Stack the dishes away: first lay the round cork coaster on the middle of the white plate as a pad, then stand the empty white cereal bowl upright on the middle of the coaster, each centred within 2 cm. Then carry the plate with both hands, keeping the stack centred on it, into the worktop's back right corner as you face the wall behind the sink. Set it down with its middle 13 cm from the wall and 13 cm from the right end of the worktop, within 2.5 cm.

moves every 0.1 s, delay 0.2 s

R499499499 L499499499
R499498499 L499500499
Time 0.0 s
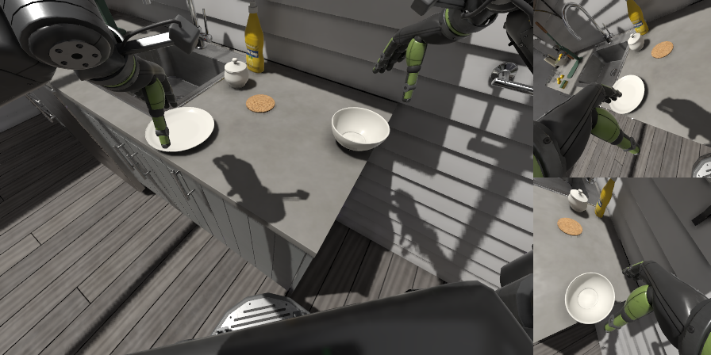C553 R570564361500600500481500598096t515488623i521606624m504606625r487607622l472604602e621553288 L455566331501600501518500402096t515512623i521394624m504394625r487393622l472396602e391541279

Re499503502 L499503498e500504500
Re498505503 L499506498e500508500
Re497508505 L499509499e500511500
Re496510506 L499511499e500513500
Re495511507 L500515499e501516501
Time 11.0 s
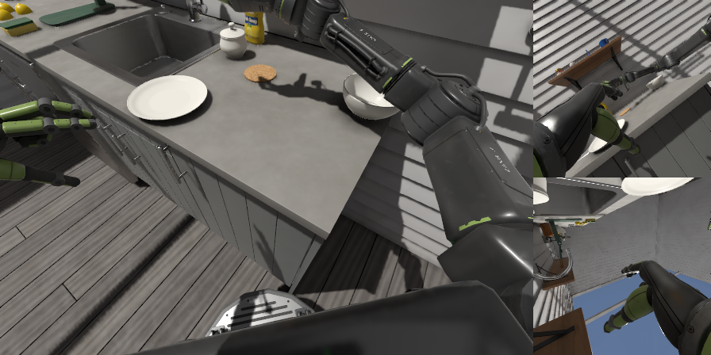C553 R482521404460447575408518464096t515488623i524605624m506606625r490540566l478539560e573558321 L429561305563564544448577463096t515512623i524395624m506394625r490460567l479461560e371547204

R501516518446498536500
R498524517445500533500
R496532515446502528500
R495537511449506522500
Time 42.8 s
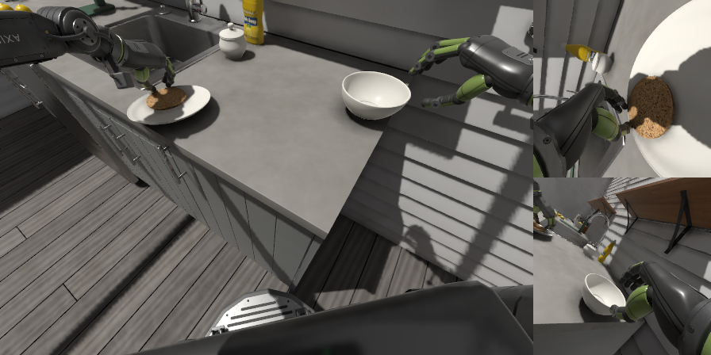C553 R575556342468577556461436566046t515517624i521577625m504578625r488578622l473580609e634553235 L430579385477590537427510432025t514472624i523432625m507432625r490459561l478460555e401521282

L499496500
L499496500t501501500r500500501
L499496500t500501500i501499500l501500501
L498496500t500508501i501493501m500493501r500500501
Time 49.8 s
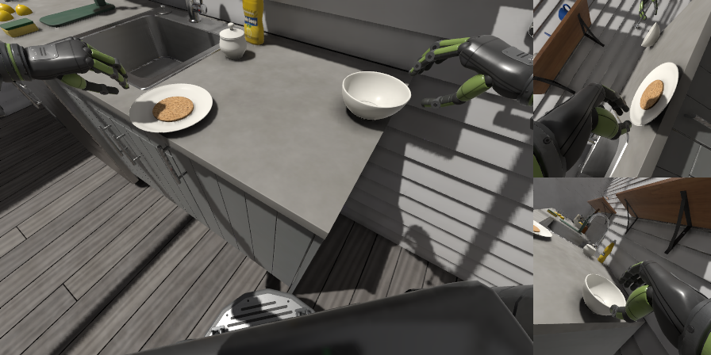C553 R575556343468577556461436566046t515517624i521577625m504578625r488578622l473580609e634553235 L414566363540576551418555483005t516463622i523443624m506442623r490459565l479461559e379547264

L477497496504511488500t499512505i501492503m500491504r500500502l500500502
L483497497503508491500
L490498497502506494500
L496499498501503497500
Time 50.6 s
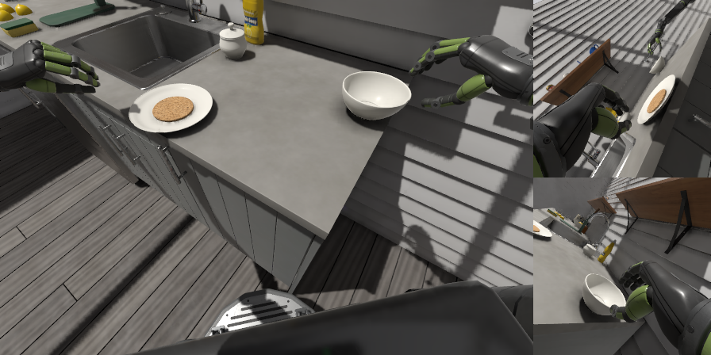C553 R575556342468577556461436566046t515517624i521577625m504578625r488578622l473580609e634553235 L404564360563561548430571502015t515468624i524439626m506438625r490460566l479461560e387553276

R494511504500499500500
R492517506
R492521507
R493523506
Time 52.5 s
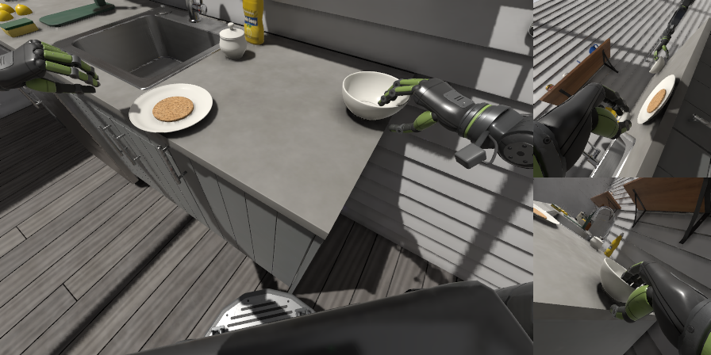C553 R570576347468577556461436566046t515517624i521577625m504578625r488578622l473580609e634551240 L404564360563561548430571502015t515468624i524439626m506438625r490460566l479461560e387553276

Rt500505500i500495500m500496500r500495500l500495500
hold
Rm500496500r500495500l500495500
Rt500504500i500495500m500496500r500494500l500495500
Rt500504500m500496500r500494500l500495500
Ri500496500m500496500r500494500l500495500
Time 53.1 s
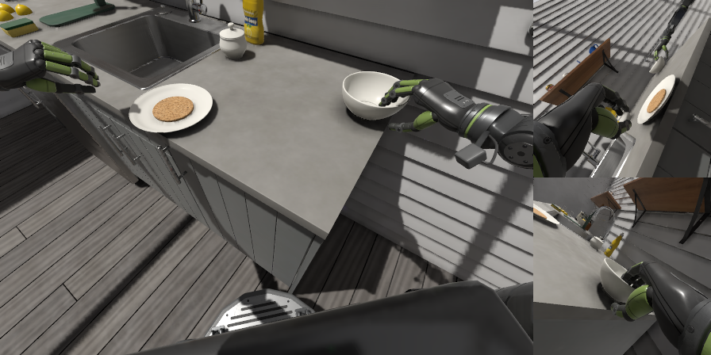C553 R570576347468577556461436566037t515521624i521573625m504573625r488573622l472575609e634551240 L404564360563561548430571502015t515468624i524439626m506438625r490460566l479461560e387553276

Rt500504500i500496500m500496500r500494500l500495500
Rt500504500i500496500m500496500r500494500l500495500
Rt500504500i500496500m499496500r500494500l501500500
Rt500504500i500495500m499496500r500494500l500501500
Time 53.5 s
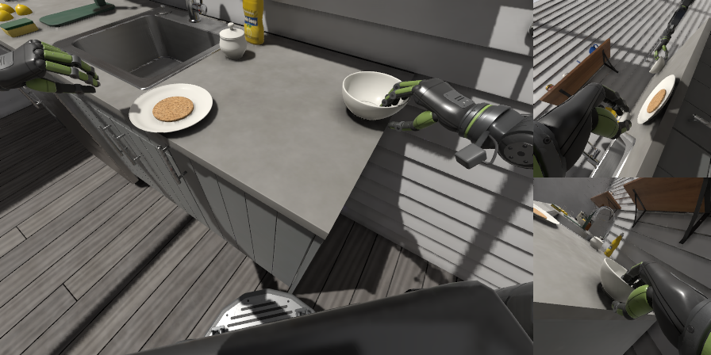C553 R570575347468576556461436566027t515525624i521567625m505568625r488565622l472569609e634551240 L404564360563561548430571502015t515468624i524439626m506438625r490460566l479461560e387553276

Rt500504500i500496500m500496500r500494500
Rt500504500i500495500m500496500r500494500
Rt500504500i500495500m500496500r500494500
Rt499505500i500495500m500496500r500499499
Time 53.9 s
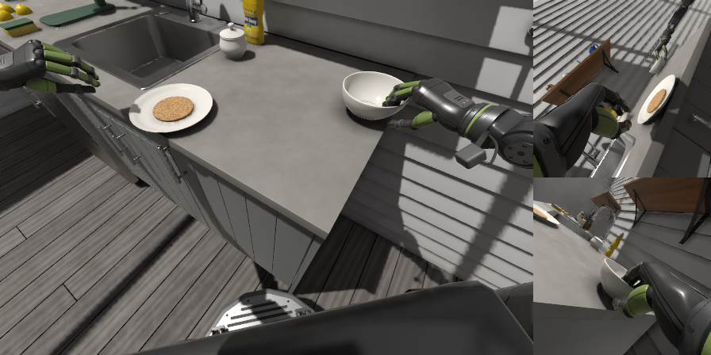C553 R570576347468577556461436566017t516530624i521562625m504563625r488558622l473569609e634551240 L404564360563561548430571502015t515468624i524439626m506438625r490460566l479461560e387553276

Rt499505500i500495500m500496500
Rt500505500i500495500m500496500
Rt500505500i500495500m500496500
Rt500505500i500495500m500495500
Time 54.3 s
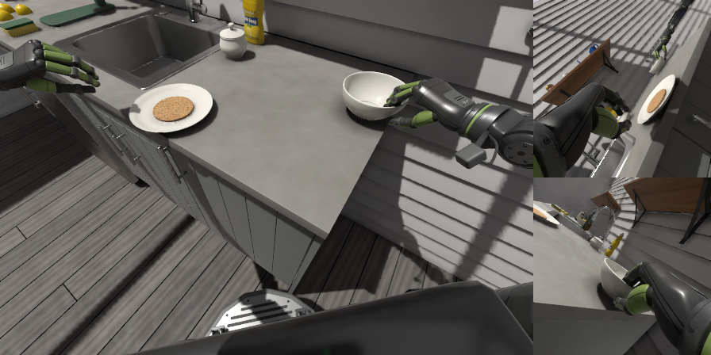C553 R570576347468577556461436566007t515536624i521556625m504559625r488557622l472569609e634551240 L404564360563561548430571502015t515468624i524439626m506438625r490460566l479461560e387553275

Rt500500499i500499499m500495500
Rt500500499m500495500
Rt501512496i500492497m500499499l500499500
Rt503529488i499484494m501496497r500497499
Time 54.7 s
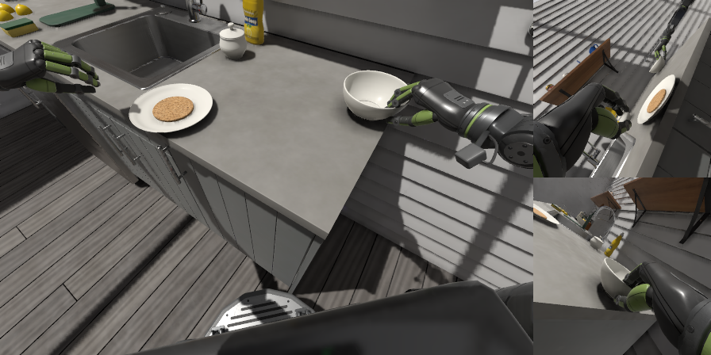C553 R570576347468577556461436566002t515537625i521554626m504553625r488557622l472569609e634551240 L404564360563561548430571502015t515468624i524439626m506438625r490460566l479461560e387553275

Rt506543476i498476489m501491494r500495498l500498500
Rt507545473i497473487m501489494r501494498l500497500
R500497499
R500495499i497474486r501494498l501497499
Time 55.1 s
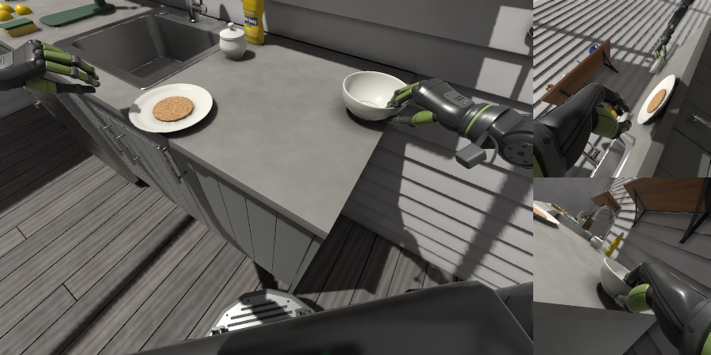C553 R570576347468577555461436566000t515540624i521553626m504552624r487557621l472568609e634551240 L404564360563561548430571502015t515468624i524439626m506438625r490460566l479461560e387553275

R499491499t506544472m500491494l500497499
R497486499
R493482499
R489477499
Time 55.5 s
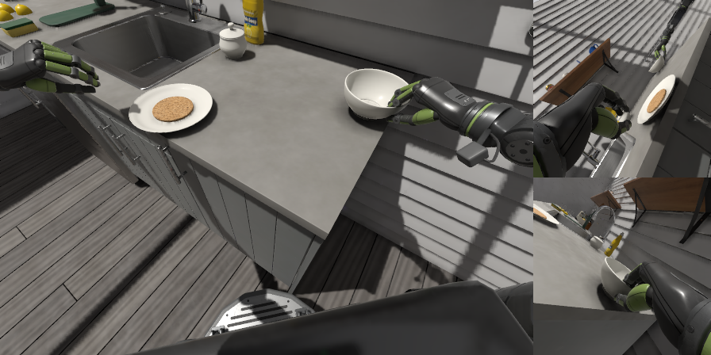C553 R570574347468577555461436566000t516539624i522552626m504551624r488555621l473565609e634551240 L404564360563561548430571502015t515468624i524439626m506438625r490460566l479461560e387553275

R481476499
R471479500502498501500
R462484501502496501500
R455490501501495500500
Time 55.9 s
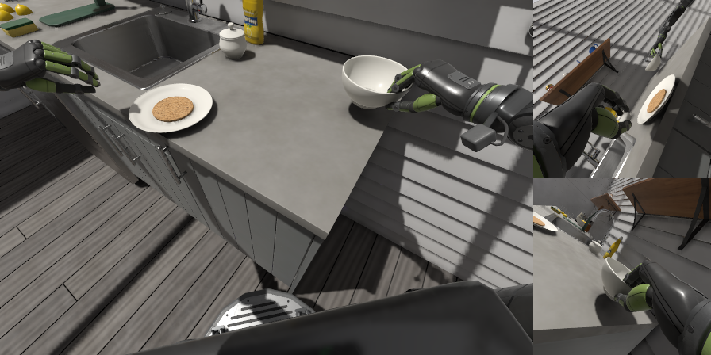C553 R563565347468577555460436566000t516540624i522553626m504551624r488555621l472565609e634552246 L404564360563561548430571502015t515468624i524439626m506438625r490460566l479461560e387553275

R451494502501495500500
R448496502501494500500
R447497501501494501500
R447498501501494501500
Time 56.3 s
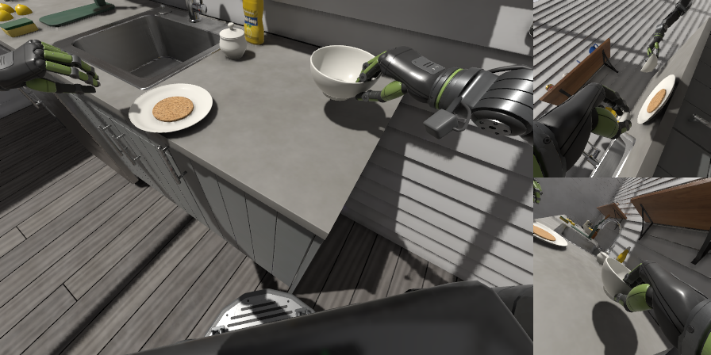C553 R543562348463577553455436562000t516540624i522553626m504551624r488555621l472565609e632550265 L404564360563561548430571502015t515468624i524439626m506438625r490460566l479461560e387553275

R448498501501494500500e478492548
R448497502501493500500t505544472i497474486m501492496r500495498l501499500
R448497502501493501500
R447499501501494501500
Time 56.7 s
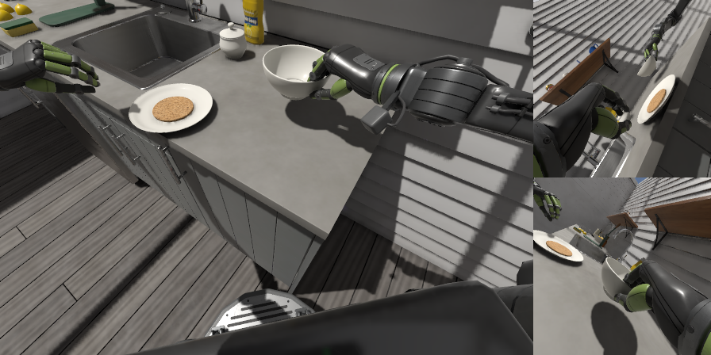C553 R519562349459577549449436558000t516540624i522553626m504551624r488555621l472565609e622547286 L404564360563561548430571502015t515468624i524439626m506438625r490460566l479461560e387553275

R448498501501494500500
R448498502501494500500e461496537
R449498502501494501500
R449498502501494501500
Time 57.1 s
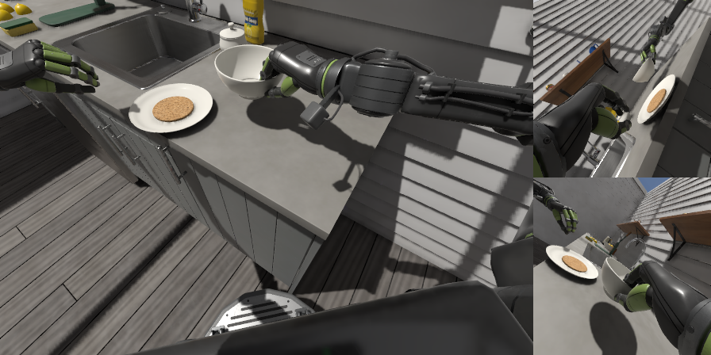C553 R496562350454577544444436553000t516540624i521553626m504552624r487555621l473565609e606546305 L404564360563561548430571502015t515468624i524439626m506438625r490460566l479461560e387553275

R450498501501494501500
R451498501501494501500
R455500502501495501500e460500517
R460503502501496501500
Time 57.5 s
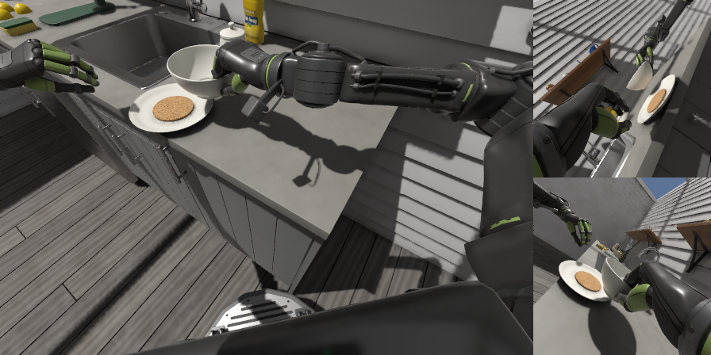C554 R473562350450577540439436547000t516540624i521553626m504551624r487555621l473565609e587546316 L404564360563561548430571502015t515468624i524439626m506438625r490460566l479461560e387553275

R469505501501497500500r501494497l499500500
R478506500501498500500
R487505500
R494503500
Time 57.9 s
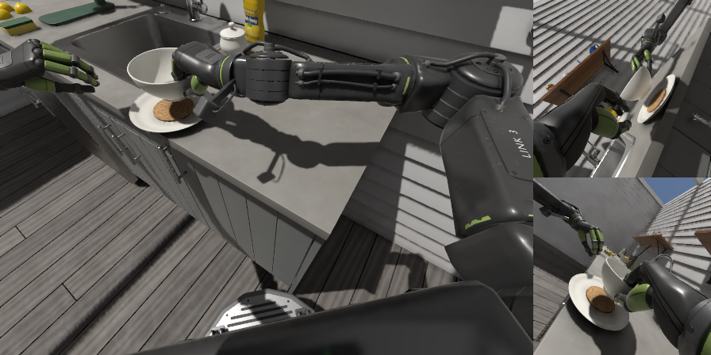C554 R456565351448577537436437544000t516540624i521553626m504551624r487555621l473565609e573547321 L404564360563561548430571502015t515468624i524439626m506438625r490460566l479461560e387553274

R498501500
hold
hold
hold
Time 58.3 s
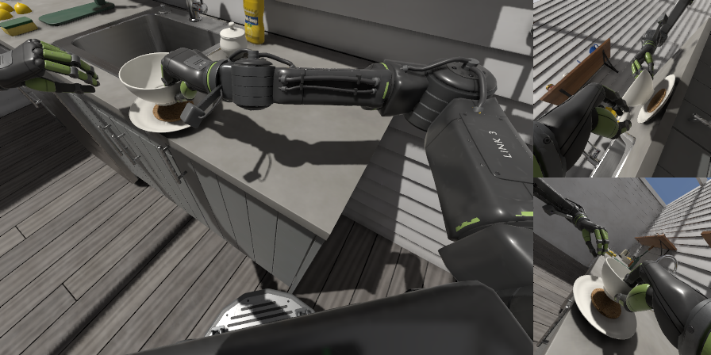C554 R452567351448577537436436543000t516540624i521553626m504551624r488554621l472565609e571549321 L404564360563561548430571502015t515468624i524439626m506438625r490460566l479461560e387553274

hold
hold
R502498499
R503498499
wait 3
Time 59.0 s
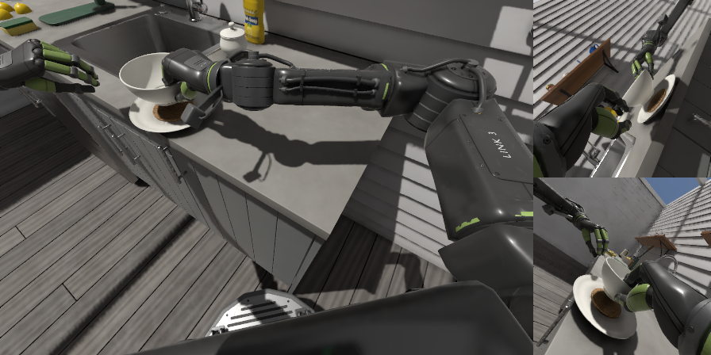C554 R453567351448577537436436543000t516540624i521553626m504551624r488554621l472565609e571549321 L404564360563561548430571502015t515468624i524439626m506438625r490460566l479461560e387553274

R502499498t504544473l500499500
R503500497500500500500
R504503496500500499500
R505505495500500499500
R505506495500500499500
R504505496500500499500
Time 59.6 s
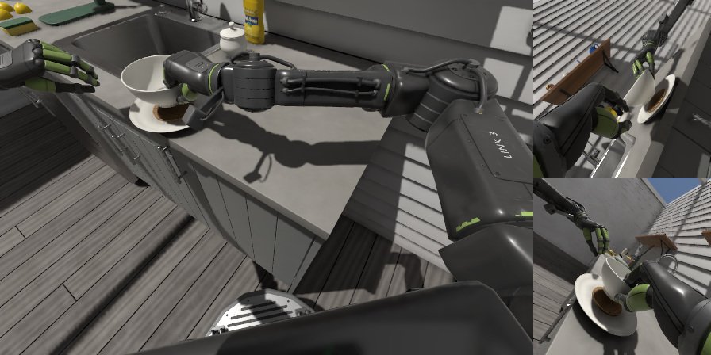C554 R454569350449578537436437544000t515540624i521553626m504551624r488554621l472565609e572549321 L404564360563561548430571502015t515468624i524439626m506438625r490460566l479461560e387553275

R503504498
R502503499
hold
R501500499500500500500t502535482i498480491m500494497r501496498
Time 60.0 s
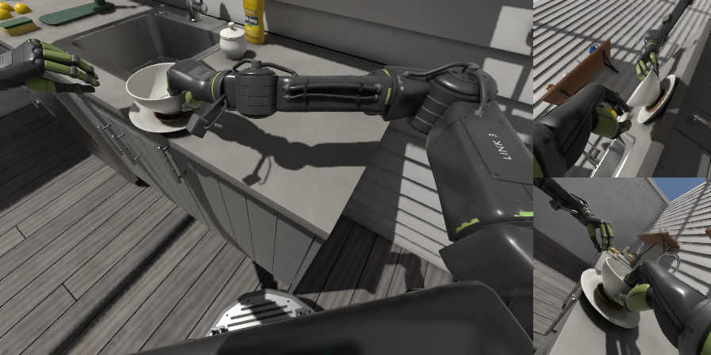C553 R455572349450579536434439544000t515540624i521553626m504551624r488554621l472565609e573551321 L404564360563561548430571502015t515468624i524439626m506438625r490460566l479461560e387553275

R501498499t500513495i499493497m500498499r500499499
Rt500499500i500501500m500501500r500501500l500501500
Rt500497500i500503500m500503500r500503500l500503500
Rt500496500i500505500m500505500r500505500l500505500
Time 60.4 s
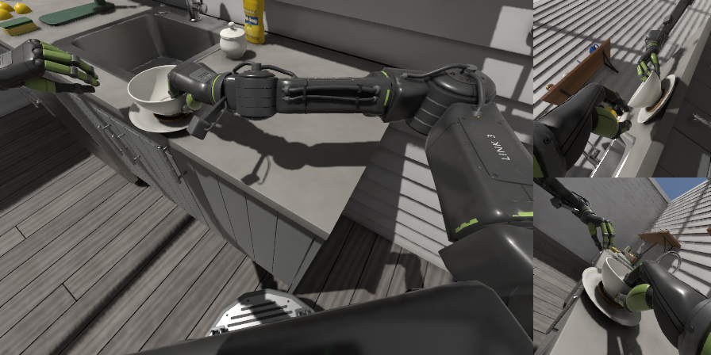C553 R455572349451579536434439544000t515538625i521553626m504552624r488555621l473565609e572550321 L404564360563561548430571502015t515468624i524439626m506438625r490460566l479461560e387553275

Rt500485499i500520500m500515500r500511500l500515500
Rt500481498i500518499m500516500r500516501l500514500
Rt500486499i500513499m500514501r500512501l500509500
Rt499495500m500508501l500499500
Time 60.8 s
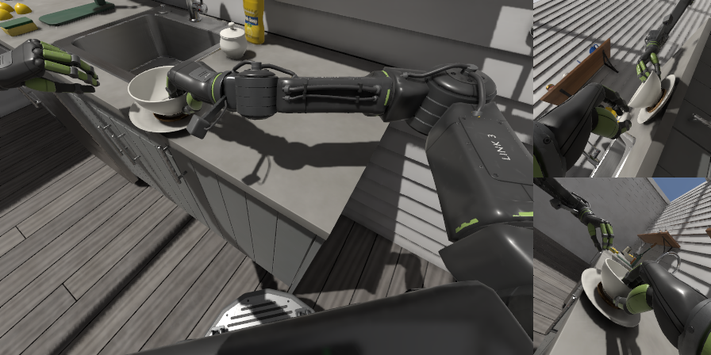C553 R455572350450579536434439544019t516529624i521565626m504561624r488563621l473575609e572551321 L404564360563561548430571502015t515468624i524439626m506438625r490460566l479461560e387553275

Rr500502500l500495500
hold
Rt500501500i500499500
hold
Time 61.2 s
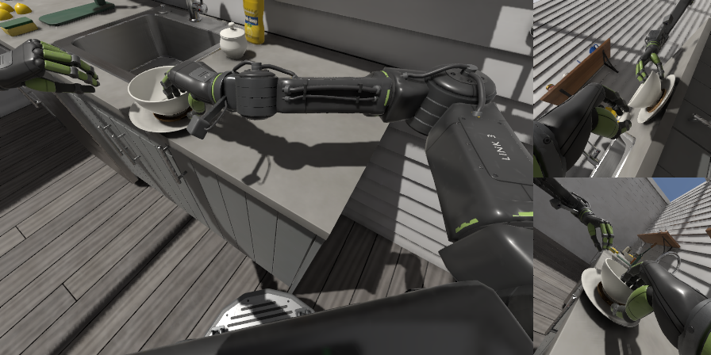C553 R455572350450579536434439544038t515520624i521573625m504572625r488573622l473576609e572551321 L404564360563561548430571502015t515468624i524439626m506438625r490460566l479461560e387553275

hold
R502496499
R502493498
R503489497
R504486497e504488499
R506484495e506484498
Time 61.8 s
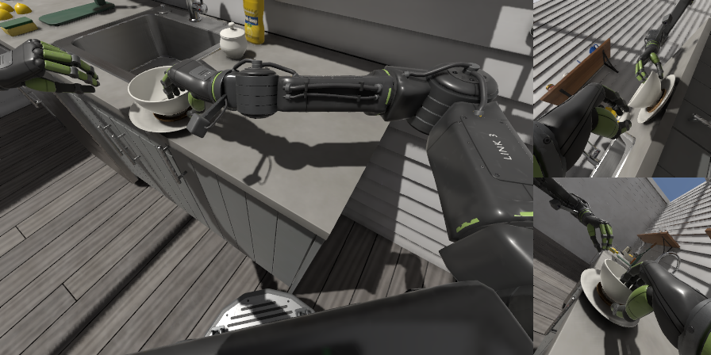C553 R455570349451579536434439544037t515520624i521572625m504573625r488573622l473575609e573549321 L404564360563561548430571502015t515468624i524439626m506438625r490460566l479461560e387553275

R509483493t500505500i500495500m500494500r500494500l500494500e508486497
R515484490t500503500i500497500m500498500r500495500
R520488487t501512498i500495499m500497499r500495500
R524497488503498501500t500503500i500497500m500496500r500496500l500496500 L503500499
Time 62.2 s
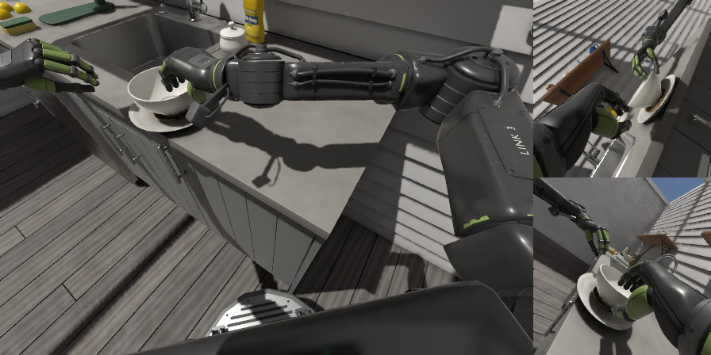C553 R458563347451579536434439544032t515523624i521570625m504570625r488570622l473572609e577543319 L404564360563561548430571502015t515468624i524439626m506438625r490460566l479461560e387552275

R527507492506495501500t500502500r500495500l500495500 L504502499
R525515502509493500500t500500501i500498501 L507506499
R520519511512491500500t500502501i500497501m500495500r500497500l500497500 L510509499
R513519518514490500500i500496500 L512511499
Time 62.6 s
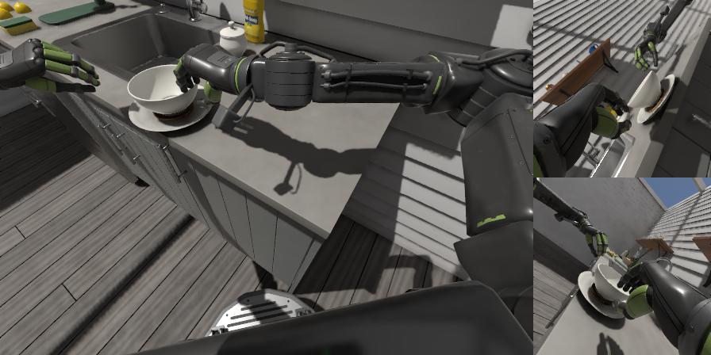C553 R468564344448576539433436537023t515528624i521566625m504566625r488564622l473566609e589547316 L405565360563561548430571502015t515468624i524439626m506438625r490460566l479461560e386553274

R510518523514490500500t500502500i500498500m500499500 L512512499
R507516523514490500500t501519494i500489497m500495498 L512512499
R506513521513491500500t500502500i500499500m500499500 L511511499
R504509515509493500500t501512496i500494498m500496499 L508508499
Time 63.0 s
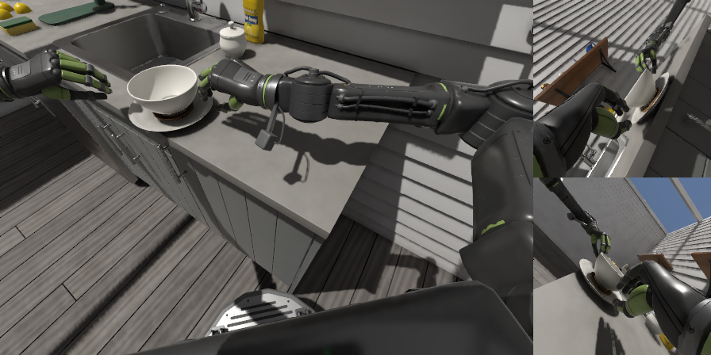C553 R473572353442567545429430513017t515530624i521563625m504562625r488562622l473564609e594555313 L409570360563561548430571502015t515468624i524439626m506438625r490460566l479461560e384556271

R503505510505496500500t499492502i500504501m500502501 L506504498
R502502504503498500500t499494502i500503501
hold
hold
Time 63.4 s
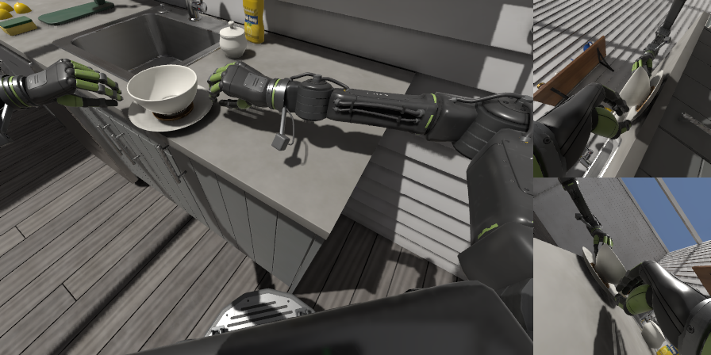C553 R474575359438562548429430498007t516538622i521559624m504560625r488562622l473564609e594558313 L412574360563561548430571502015t515468624i524439626m506438625r490460566l479461560e384557270

hold
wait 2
L502499499
L503498499
hold
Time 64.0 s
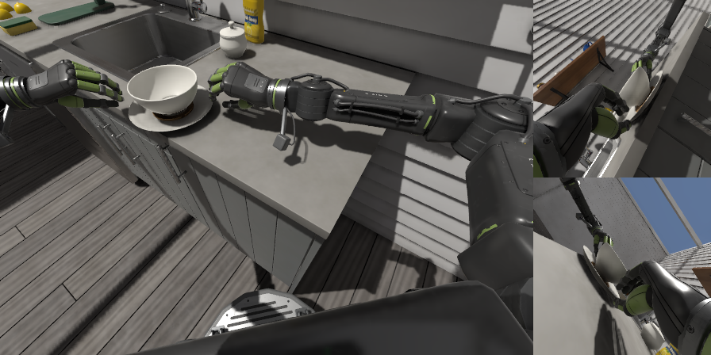C553 R474575359438561548429430497015t515532625i521562625m504562625r488562622l473564609e594559313 L413574360563561548430571502015t515468624i524439626m506438625r490460566l479461560e384557270

hold
L501499499
hold
R500500499 L503500499
R498501499 L505501499
R496504499 L508504499e499498498
